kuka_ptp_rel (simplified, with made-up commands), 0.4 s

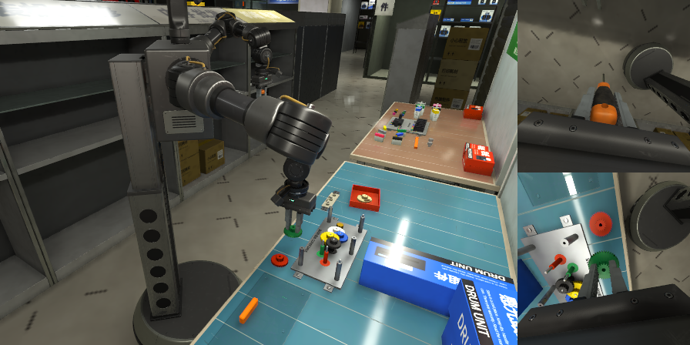R joints 86 62 -115 129 -68 -19 -75, 347 -378 90, 0 0 -100, -75 67 0, 21. L joints 129 57 -125 130 -76 14 114, 400 380 290, 0 0 -100, -69 -72 0, 33. Torso joints 806. Base. Camera 86 -1112 661, 18 87 -45, 98 -19 2

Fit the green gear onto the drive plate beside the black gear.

R: PTP_REL {A1 1.37, A2 -0.79, A3 2.58, A4 -14.34, A5 0.09, A6 7.60, A7 -12.25}
R: GRIP(0.0)
L: PTP_REL {A1 0.06, A2 0.14, A3 -0.02, A4 0.06, A5 -0.04, A6 -0.02, A7 -0.07}
L: GRIP(1.3)
